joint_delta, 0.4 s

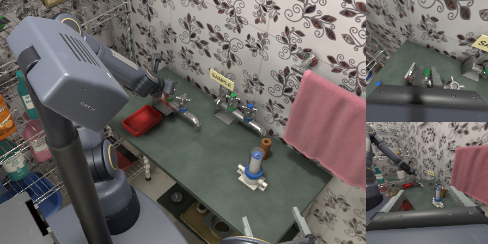R joints 49 4 -2 133 60 88 26, 309 -209 294, 45 89 -7, 89 -44 6, 110. L joints 57 22 35 124 43 -33 120, 470 438 143, 65 38 -66, 50 -86 0, 17. Torso joints 498. Base. Camera -113 -440 1123, 39 53 -75, 80 -60 0

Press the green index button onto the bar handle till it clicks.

R499500501500501499501500 L507519502504474485516483 B500500500
